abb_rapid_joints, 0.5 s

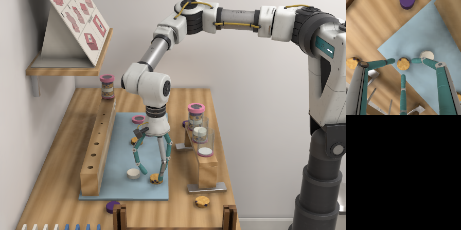R joints 94 27 -113 86 -85 69 -46, 534 -53 44, 0 0 -100, 23 -97 0, 56, tips 0 -34 199, 30 17 199, -30 17 200. Torso joints 415. Base. Camera 684 1235 868, -14 -89 -43, -99 15 1
MoveAbsJ [93.8,26.8,-112.6,85.7,-85.4,69.3,-46.1], vmax, fine, tool0;
g_MoveTo 55.9;
Set_thumb [0.0,-34.5,199.2];
Set_index [29.5,17.0,199.3];
Set_middle [-29.9,17.2,199.6];
Set_torso [414.7];
Set_base [0.0,0.0,0.0];

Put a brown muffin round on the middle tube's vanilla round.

MoveAbsJ [92.7,26.7,-113.0,85.6,-86.4,68.1,-45.7], vmax, fine, tool0;
g_MoveTo 51.0;
Set_thumb [0.0,-33.4,199.2];
Set_index [28.3,15.9,199.3];
Set_middle [-26.9,15.2,199.6];
Set_base [0.1,0.0,0.0];
